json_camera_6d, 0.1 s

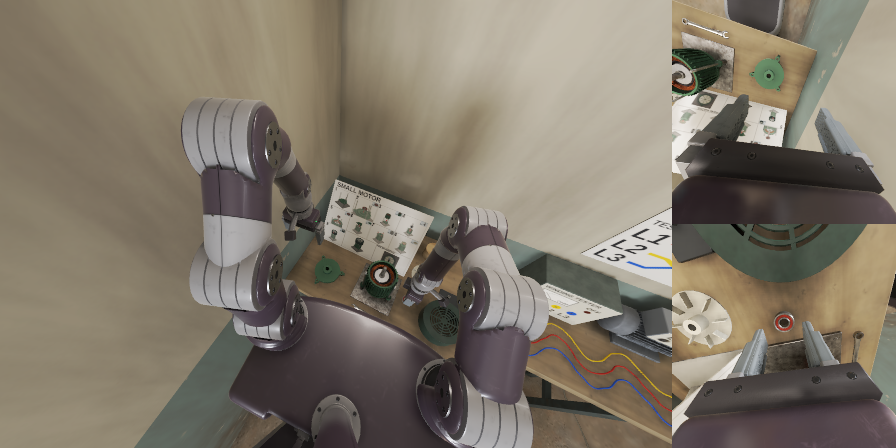R 290 283 878, 0 56 83, -51 71 -48, 50. L -97 33 718, 0 57 82, -92 -31 22, 94. Base. Camera 944, 0 -56 -83
{"right": {"position": [0.290, 0.283, 0.878], "rotation": [0.858, 0.425, -0.288, -0.514, 0.710, -0.482], "gripper": 0.050}, "left": {"position": [-0.097, 0.033, 0.718], "rotation": [-0.382, 0.762, -0.523, -0.924, -0.315, 0.215], "gripper": 0.094}, "base": [0.000, 0.000, 0.000]}

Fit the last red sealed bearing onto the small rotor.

{"right": {"position": [0.290, 0.286, 0.882], "rotation": [0.858, 0.425, -0.288, -0.514, 0.710, -0.482], "gripper": 0.050}, "left": {"position": [-0.097, 0.033, 0.718], "rotation": [-0.381, 0.762, -0.523, -0.924, -0.315, 0.216], "gripper": 0.094}, "base": [0.000, 0.000, 0.000]}
